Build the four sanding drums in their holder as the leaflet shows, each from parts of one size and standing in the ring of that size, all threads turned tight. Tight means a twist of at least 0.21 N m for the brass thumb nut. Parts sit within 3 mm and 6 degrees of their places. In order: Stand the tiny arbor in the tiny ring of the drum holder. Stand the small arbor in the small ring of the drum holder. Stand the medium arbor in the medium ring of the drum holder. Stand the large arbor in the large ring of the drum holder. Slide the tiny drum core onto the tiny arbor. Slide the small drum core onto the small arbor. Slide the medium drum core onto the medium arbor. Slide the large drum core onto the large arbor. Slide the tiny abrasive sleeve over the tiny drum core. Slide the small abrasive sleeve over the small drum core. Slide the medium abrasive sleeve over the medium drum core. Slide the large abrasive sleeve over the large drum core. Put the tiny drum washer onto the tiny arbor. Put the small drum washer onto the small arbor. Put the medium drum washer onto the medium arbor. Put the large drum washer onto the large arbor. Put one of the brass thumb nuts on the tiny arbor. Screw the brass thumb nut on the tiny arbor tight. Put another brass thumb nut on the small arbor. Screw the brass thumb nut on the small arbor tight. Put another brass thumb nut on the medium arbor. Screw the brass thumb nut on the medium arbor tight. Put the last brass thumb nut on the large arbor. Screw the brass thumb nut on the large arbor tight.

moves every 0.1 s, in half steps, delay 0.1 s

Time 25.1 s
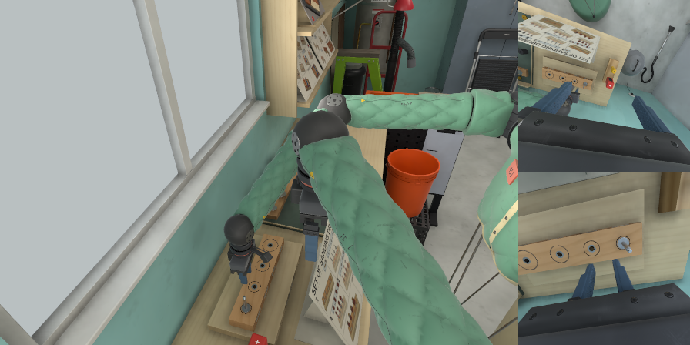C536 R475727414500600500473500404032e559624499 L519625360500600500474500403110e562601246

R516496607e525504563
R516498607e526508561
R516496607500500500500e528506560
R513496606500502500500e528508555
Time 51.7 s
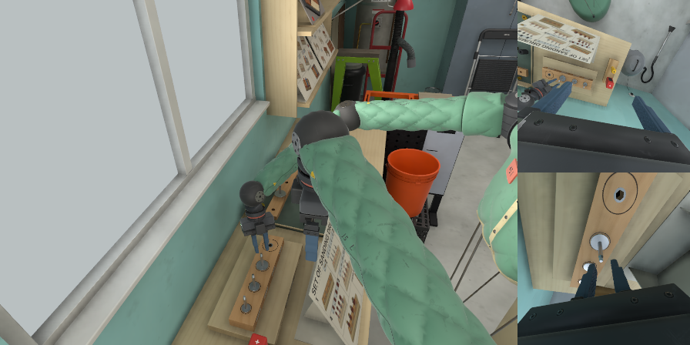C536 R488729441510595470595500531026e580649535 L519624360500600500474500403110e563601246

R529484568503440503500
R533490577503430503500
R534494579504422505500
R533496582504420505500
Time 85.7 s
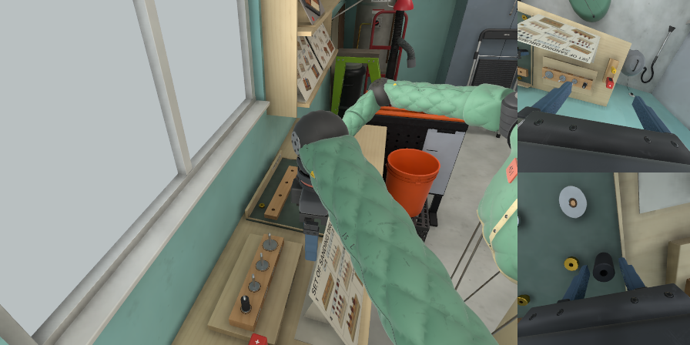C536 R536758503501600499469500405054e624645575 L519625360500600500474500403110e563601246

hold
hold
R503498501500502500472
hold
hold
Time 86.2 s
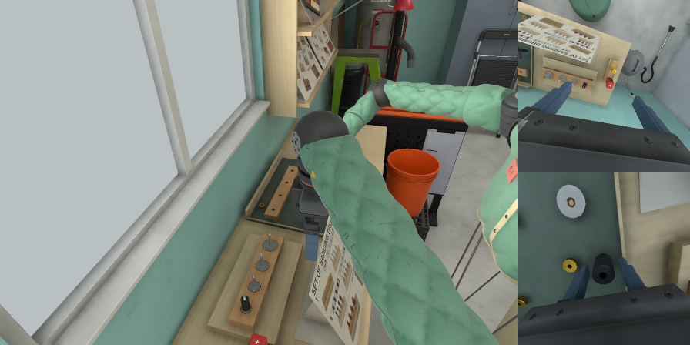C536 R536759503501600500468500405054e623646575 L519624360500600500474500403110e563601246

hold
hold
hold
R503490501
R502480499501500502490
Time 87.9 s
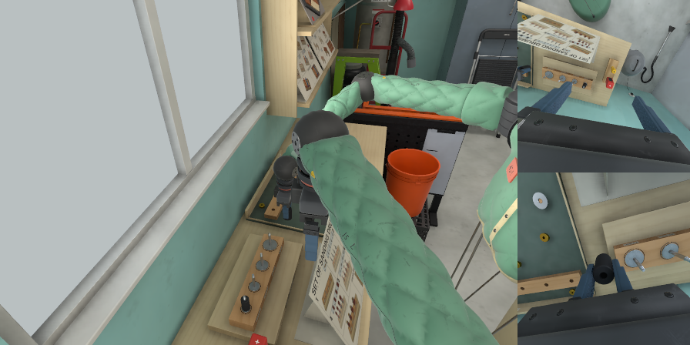C536 R511723477501600500468500405031e600632561 L519624360500600500474500403110e563600246

R452484410
R451490408
R453494407
R455496406
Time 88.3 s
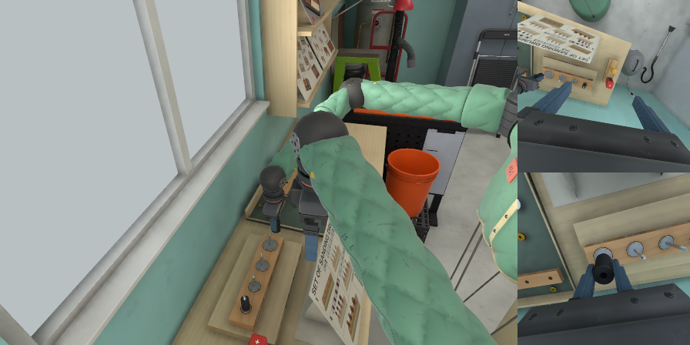C536 R501719459501600500468500405031e585632546 L519625360500600500474500403110e563600246

R455498406
R453498407
R455502412e447514403
R461506421
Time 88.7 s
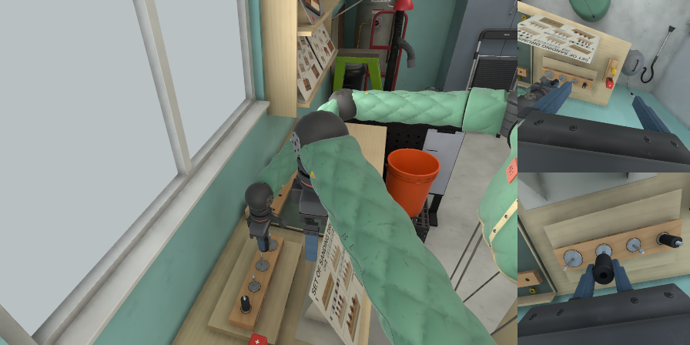C536 R488720436501600500468500405031e572635527 L519625360500600500474500403110e563600246

R469510433
R477514451
R487516471
R495516485
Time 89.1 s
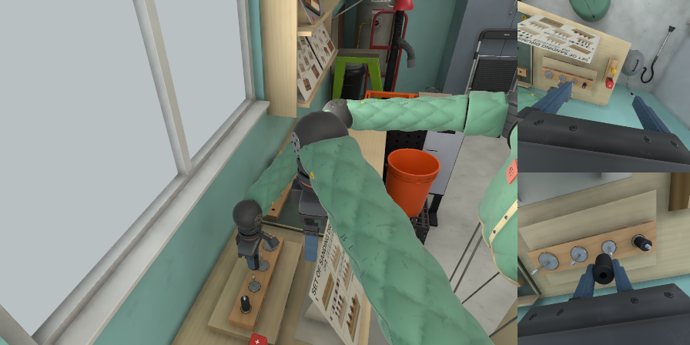C536 R480723420501600500468500405031e565637512 L519625359500600500474500403110e563600246

R500510496
hold
hold
hold
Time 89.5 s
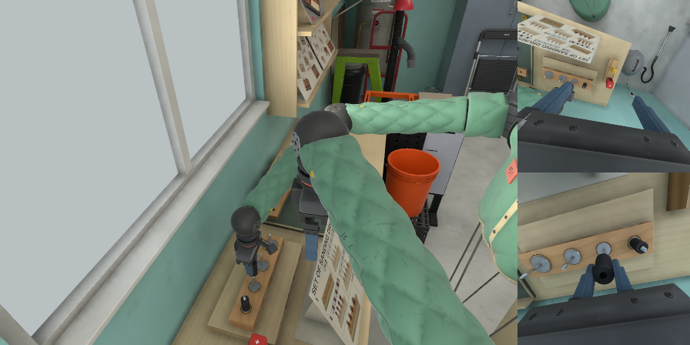C536 R479726418501600499468500405031e564639509 L519624360500600500474500403110e563600246

hold
hold
R501494502
hold
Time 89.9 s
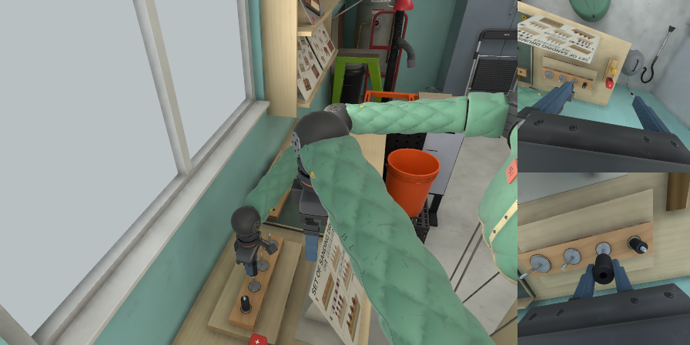C536 R479726418501600499468500405031e564639509 L519625360500600500474500403110e563600246

hold
hold
R505498502
R505502502
R505506502
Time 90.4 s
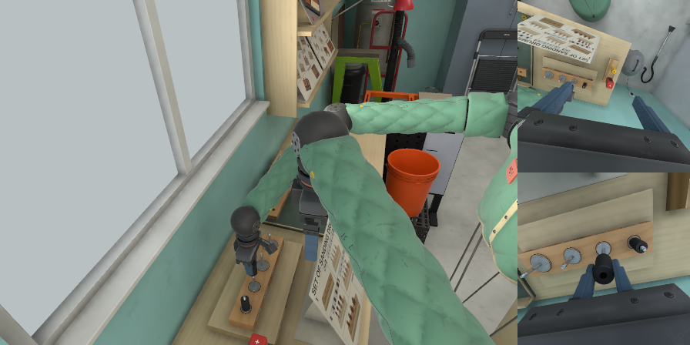C536 R479725418501600499468500405031e564639509 L519625360500600500474500403110e563600246

R503506501
R503508501
R503508501
R503508503
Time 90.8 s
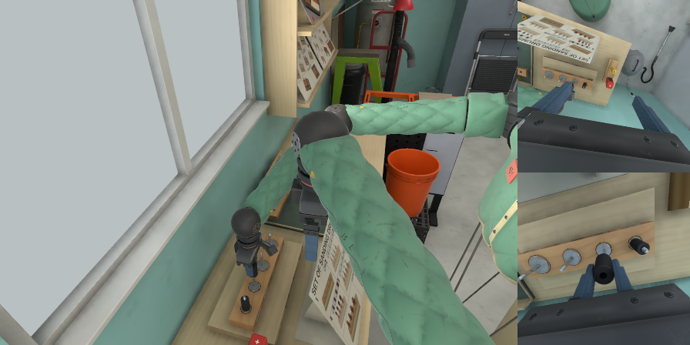C536 R479728418501600499468500405031e564640509 L519624360500600500474500403110e563600246

R503508503
R505508502
R504508500
R503508501
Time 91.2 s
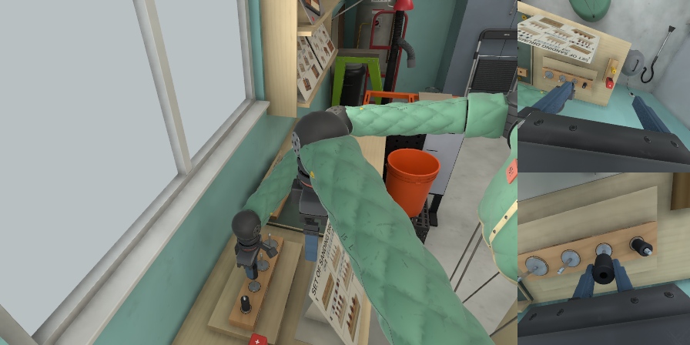C536 R479730418501600499468500405032e564641508 L519625360500600500474500403110e563600246

R503508501
R503508503
R503508503
R503508501
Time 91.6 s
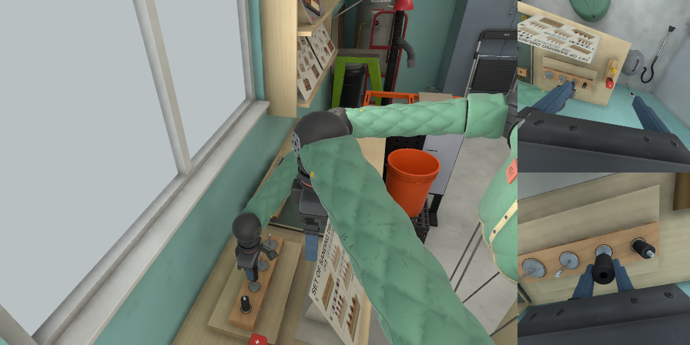C536 R479733418501600499468500405033e564643508 L519625360500600500474500403110e563600246

R503508501
R503506501
R503506501
R503508501
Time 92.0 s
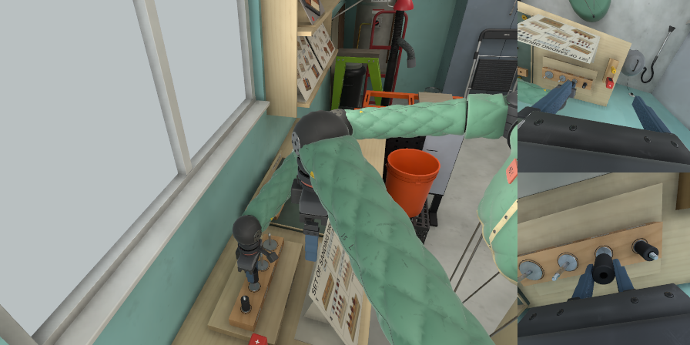C536 R479735418501600499468500405033e564644507 L519625360500600500474500403110e563600246

R503508503
R503506503
R503508501
R503508501
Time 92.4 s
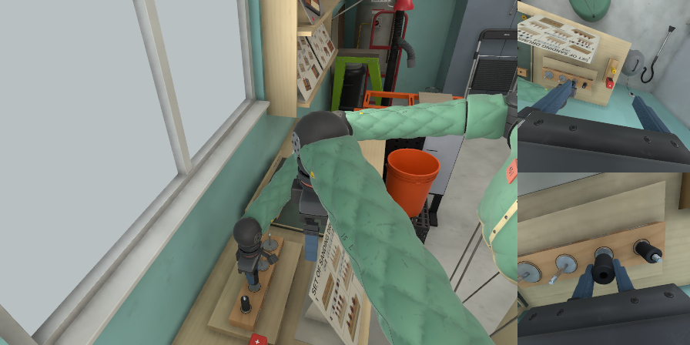C536 R479737418501600499468500405033e564645507 L519625360500600500474500403110e563600246

R503508501
R503508501
R503508501
R503506501
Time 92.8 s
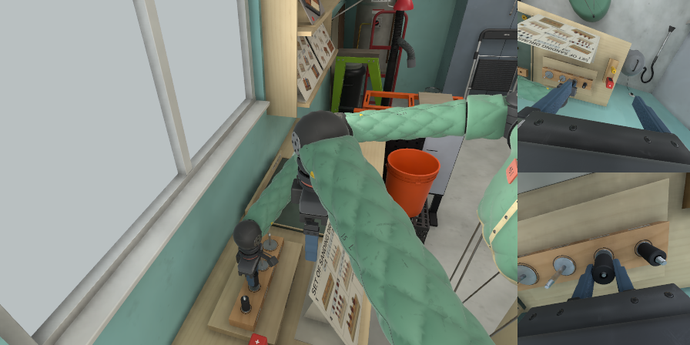C536 R479740418501600499468500405033e564647506 L519625360500600500474500403110e563600246

R503506501
R503506501
R503508501
R503506501
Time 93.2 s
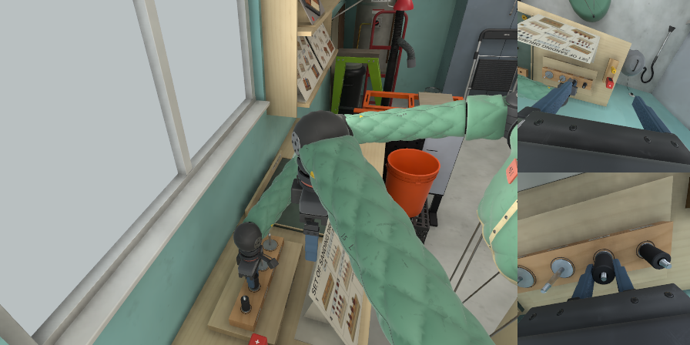C536 R479743418501600499468500405033e564648506 L519625360500600500474500403110e563600246

R503504501
hold
R504500500
hold
hold
